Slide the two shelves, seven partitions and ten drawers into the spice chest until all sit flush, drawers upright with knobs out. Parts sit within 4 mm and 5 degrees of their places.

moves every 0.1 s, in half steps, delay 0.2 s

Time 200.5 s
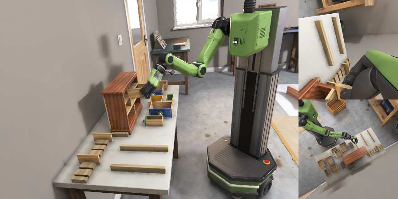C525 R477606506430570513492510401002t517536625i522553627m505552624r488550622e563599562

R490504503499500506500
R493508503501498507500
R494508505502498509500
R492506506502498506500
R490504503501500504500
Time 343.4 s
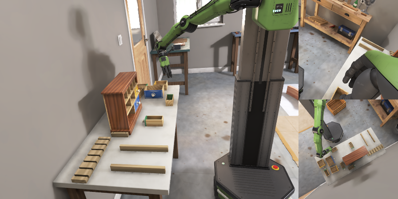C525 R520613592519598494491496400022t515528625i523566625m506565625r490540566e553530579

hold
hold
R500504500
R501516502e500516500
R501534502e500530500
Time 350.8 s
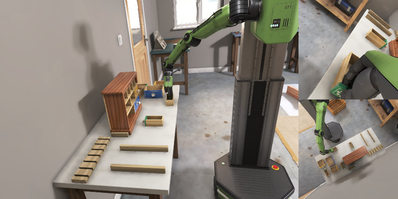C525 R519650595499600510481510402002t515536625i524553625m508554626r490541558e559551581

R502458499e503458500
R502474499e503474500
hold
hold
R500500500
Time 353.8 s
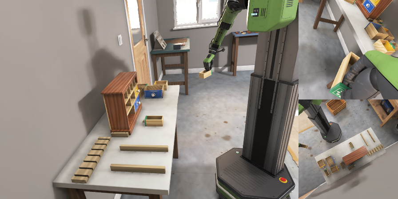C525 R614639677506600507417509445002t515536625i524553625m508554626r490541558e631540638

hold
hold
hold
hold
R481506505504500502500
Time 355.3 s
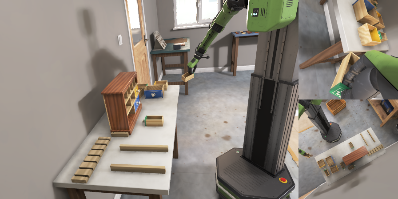C525 R574645688499592539412518456002t515536625i524553625m508554626r490541558e617543638

R382484503526516513500
R383478494524520514500
R383472486523522512500
R388468475521524514500
R392466464517528515500
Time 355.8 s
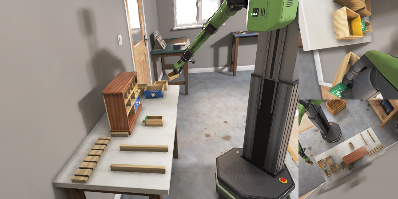C525 R543640690498580560405517475002t515536625i524553625m508554626r490541558e605544635

R399464448514530514500
R408466430510530512500
R421470415503530510500
R434474405498528510500
R447478399493524508500
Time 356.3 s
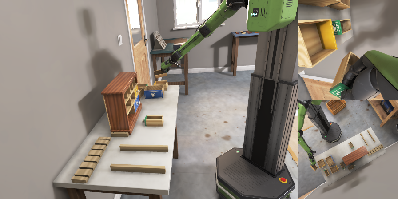C525 R516632676507572569400507503002t515536625i524553625m508554626r490541558e594548630

R458480393489520506500
R467484388488518504500
R471486387485514504500
R474486385484512503500
R479484384484510503500
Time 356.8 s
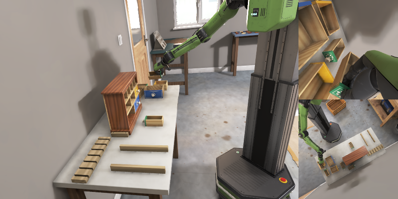C525 R504627648516578560403502523002t515536625i524553625m508554626r490541558e587555621

R483484380481508502500
R486482380481506502500
R489480381481504502500
R490478382481502502500
R493476383478502502500
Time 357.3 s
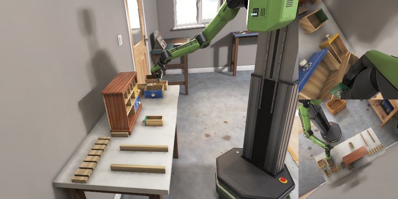C525 R498623615518587546405504530002t515536625i524553625m508554626r490541558e583562610

R495472381478502502500
R497468382478500502500
R501464383478498502500
R503462385478496502500
R505460388477496503500
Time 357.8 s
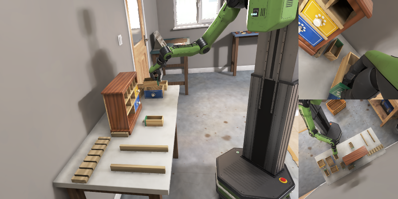C525 R497615583516595528405508530002t515536625i524553625m508554626r490541558e579569597

R507458394480496503500
R511458402480496503500
R508460411481496502500
R506466424484498503500
R491476443487498503500
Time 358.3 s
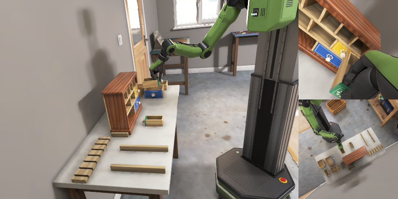C525 R498604554512599510404510525002t515536625i524553625m508554626r490541558e577573582

R477488462491498502500
R472500481
R473506496
R484504503
hold
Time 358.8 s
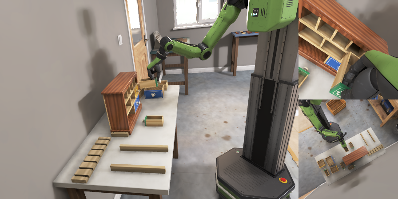C525 R494601543511599502403511522002t515536625i524553625m508554626r490541558e574573573

hold
hold
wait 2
R501500502
R501500502
hold
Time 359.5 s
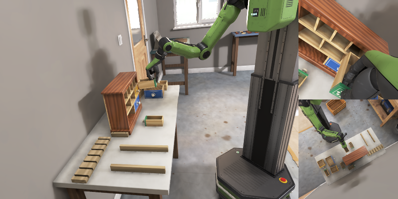C525 R492601543511599502403510523002t515536625i524553625m508554626r490541558e573572573

hold
R490500500500502500500
R483500501
R480498501500502497500
R477496500500502497500
R477498500500502497500
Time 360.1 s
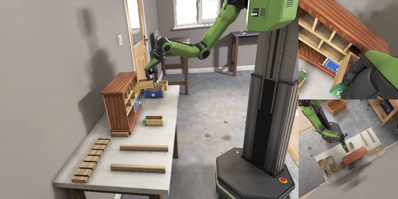C525 R490601543512599502403511523002t515536625i524553625m508554626r490541558e571571572

R482498499
R489498499500502500500
hold
hold
R501498502
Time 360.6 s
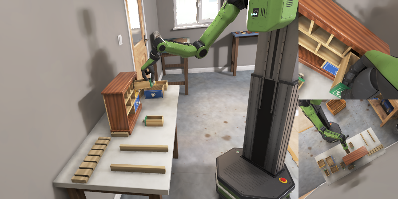C525 R485601543514599501404513525002t515536625i524553625m508554626r490541558e567568569

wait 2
R497500500
R493500501
R490498500
R488496502
R490496503
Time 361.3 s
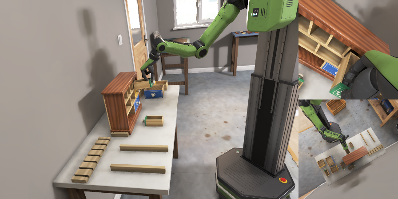C525 R485601544514599501404513525002t515536625i524553625m508554626r490541558e567568569

R490498503
R487500503
R500500500500500500500
R501500502
hold
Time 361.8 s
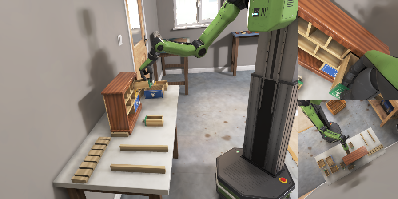C525 R483601543514599501404513525002t515535625i524552625m508553625r490541558e565566568

hold
hold
hold
R503500500
R507500499
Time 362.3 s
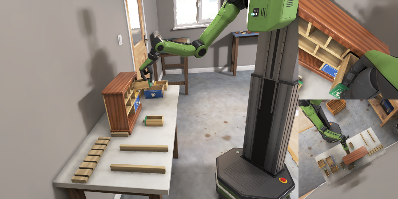C525 R483601544514599501404513525002t515535625i524552625m508553625r490541558e565567568

R510500500
R510498497
R510498497
R509500498
R509500498
